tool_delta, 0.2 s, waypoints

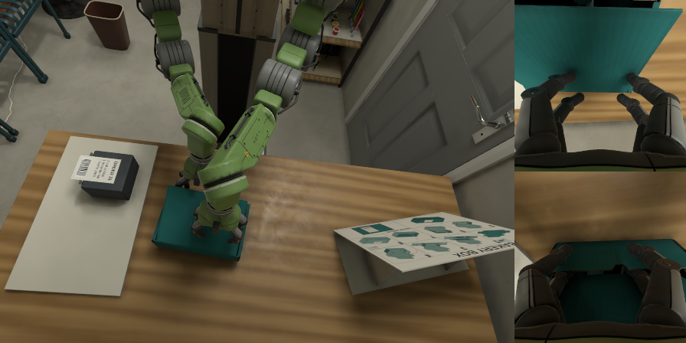R -65 754 284, -5 96 -27, 99 0 -17, 80, tips 19 -48 147, 18 48 147, -18 48 147, -18 -48 147. L -8 693 162, -3 99 -14, 99 0 -17, 72, tips 19 45 147, 18 -43 146, -18 -33 146, -18 36 147. Base. Camera 1637, 12 89 44, 99 -13 0

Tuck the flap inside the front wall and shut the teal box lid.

R500501488500491500501t500500500i500500500m500500500r500499500 L506502508499501501481t500491500i500512500m500512500r500488500 B500500500
